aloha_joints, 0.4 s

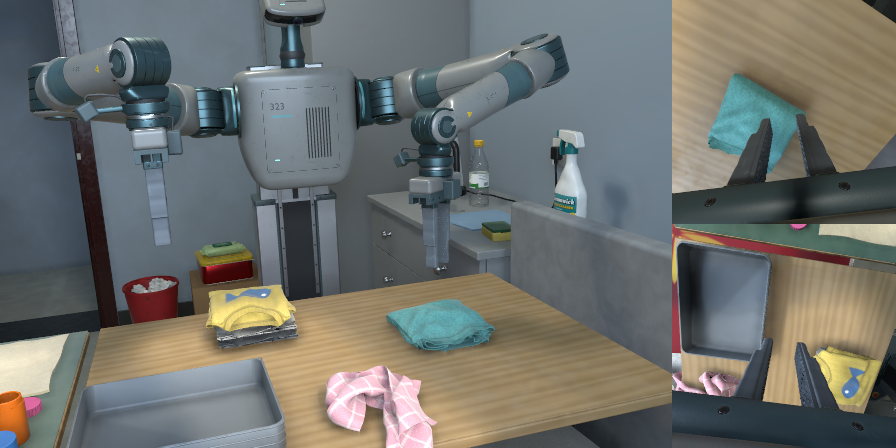R joints 102 41 -95 77 98 -95 -57, 703 -320 257, 0 0 -100, -100 -5 0, 30. L joints 105 38 -116 114 92 -69 113, 560 185 121, 4 -1 -100, -65 76 -3, 32. Torso joints 678. Base. Camera 1679 -246 478, -95 20 -23, 21 98 -5
[1.833, 0.666, -2.021, 1.986, 1.611, -1.205, 1.975, 0.25, 1.784, 0.709, -1.654, 1.345, 1.718, -1.659, -0.989, 0.24, 0.678, 0.000, 0.000, 0.000]

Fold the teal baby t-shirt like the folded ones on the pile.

[1.816, 0.628, -2.043, 2.000, 1.551, -1.168, 2.410, 0.25, 1.798, 0.762, -1.668, 1.330, 1.717, -1.667, -1.056, 0.24, 0.678, 0.000, 0.000, 0.000]
